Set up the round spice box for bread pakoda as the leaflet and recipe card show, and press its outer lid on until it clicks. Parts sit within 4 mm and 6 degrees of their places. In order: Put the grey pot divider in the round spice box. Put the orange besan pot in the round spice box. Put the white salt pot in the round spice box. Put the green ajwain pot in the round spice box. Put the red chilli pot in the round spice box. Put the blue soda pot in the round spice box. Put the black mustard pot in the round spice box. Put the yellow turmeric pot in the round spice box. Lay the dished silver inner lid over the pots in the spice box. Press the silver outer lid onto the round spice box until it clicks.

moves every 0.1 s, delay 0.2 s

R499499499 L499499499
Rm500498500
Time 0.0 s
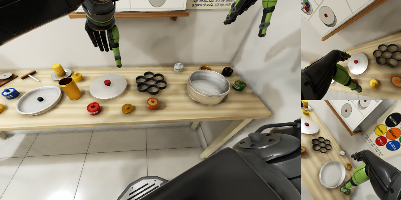C548 R574529358500600500455500589096t515488623i521606624m504606625r487607622l472604602e621530294 L472546348500600501545501411096t515512623i521394624m504394625r487393622l472396602e423516280

Ri498500500m500481499r500489501l500498501
Ri496500500m500456485r500458494l502476507
Ri495500500m502444462r502436467l506446496
Ri496500500m502457456r503447447l507438468
Rm502480467r502475452l504460454
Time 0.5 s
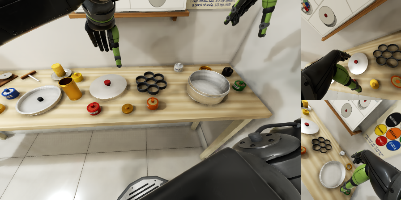C548 R574529358500600500455500589081t515488623i518606624m504563611r488565615l474579609e621530294 L472546348500600500545501411096t515512623i521394624m504394625r487393622l472396602e423516280

Rm501495486
Rm500499493l501500485
Rm500500495r500500498l501500497
Rl501500498 B502503495
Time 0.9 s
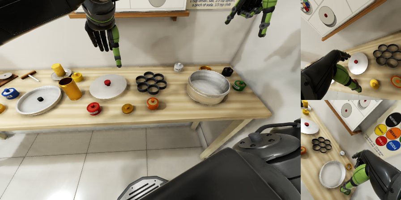C548 R574529358500600500455500589072t515488623i515605624m506543578r490540567l478539564e621530294 L472546348500600500545501411096t515512623i521394624m504394625r487393622l472396602e423516280

B506512483
Rr500500499l500500498 B513524466
R495497498l500500498 B520535451
B525543440
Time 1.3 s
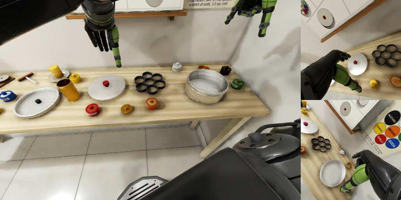C548 R573530358500600500455500589072t515488623i515605624m506543574r490540567l479539562e620530296 L471546348499600500545501411096t515512623i521394624m504394625r487393622l472396602e422516279

B527547433
B528548431
B527545434
B524540442
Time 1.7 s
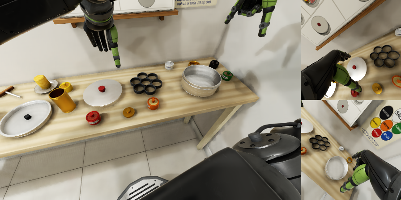C548 R574529358501600500455500589072t515488623i515605624m506543574r490540566l478539560e623530298 L471546348500600501545501411096t515512623i521394624m504394625r487393622l472396602e424516278

B518532454
L501499499 B512522469
B505510486
hold
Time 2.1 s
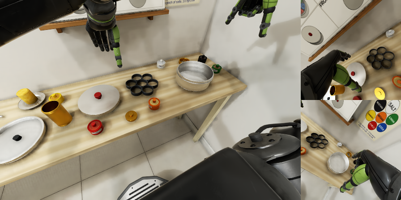C548 R575529358501600500455501589072t515488623i515605624m506543574r490540566l478539560e623531296 L473546348500600500545500411096t515512623i521394624m504394625r487393622l472396602e425516279

hold
hold
hold
hold
